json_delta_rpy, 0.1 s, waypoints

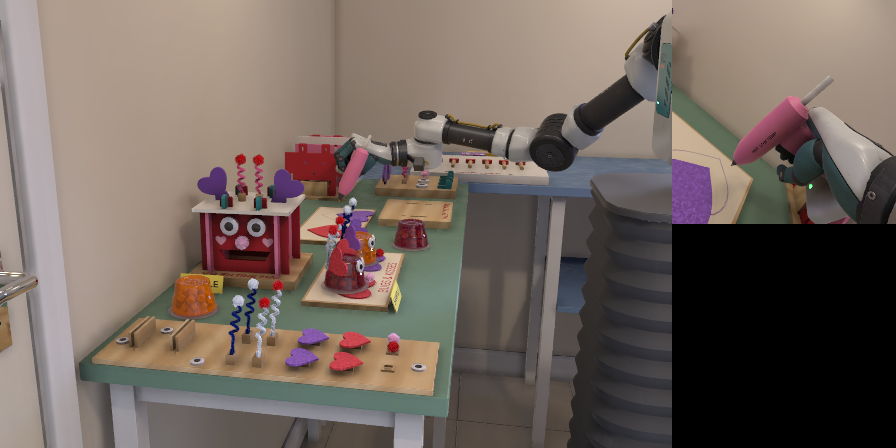R 685 -452 95, 76 12 -64, 61 21 76, 0, tips 3 21 123, 20 32 95, 6 34 96, -8 26 75, -17 26 84. Base. Camera 353 1205 434, 19 -95 -27, -98 -20 0

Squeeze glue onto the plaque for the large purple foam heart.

{"arm": {"position": {"x": -0.4, "y": 0.2, "z": 0.7}, "rotation": {"roll": -0.2, "pitch": 0.2, "yaw": 0.0}, "grip": 0.01, "thumb": {"thumb_x": -0.7, "thumb_y": 1.1, "thumb_z": -0.2}, "index": {"index_x": -0.4, "index_y": -1.2, "index_z": -2.7}, "middle": {"middle_x": 0.1, "middle_y": -0.6, "middle_z": -1.0}, "ring": {"ring_x": -0.5, "ring_y": 0.9, "ring_z": -3.9}, "little": {"little_x": 3.4, "little_y": -0.8, "little_z": -2.4}}, "base": {"forward": -0.1, "left": 0.4, "turn_left": 0.0}}
